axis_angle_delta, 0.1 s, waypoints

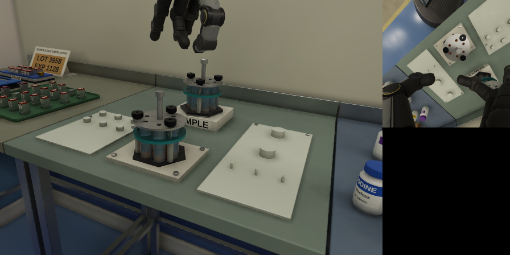R 409 -349 232, -1 0 -100, 81 59 0, 45, tips 0 -36 158, 30 125 157, 0 33 160, -30 122 160. Camera -119 -462 295, 91 18 -37, 21 -98 4

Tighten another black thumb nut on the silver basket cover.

done
